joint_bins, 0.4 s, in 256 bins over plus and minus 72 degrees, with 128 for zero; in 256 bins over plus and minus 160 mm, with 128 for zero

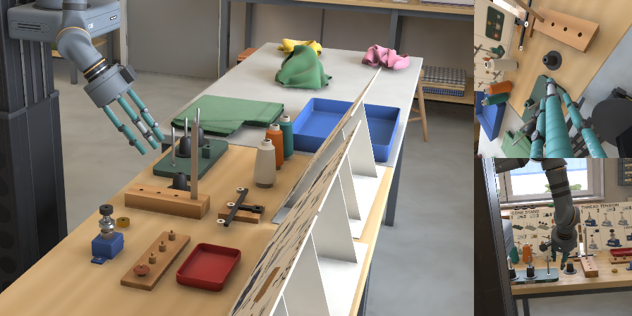R joints -31 112 64 106 65 45 -145, 427 -237 94, 60 10 -79, -26 -91 -31, 46. Torso joints 879. Base. Camera 1075 -1656 682, -27 89 -37, 95 30 3

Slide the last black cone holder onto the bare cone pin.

132 116 132 116 139 125 142 92 128 128 128 128
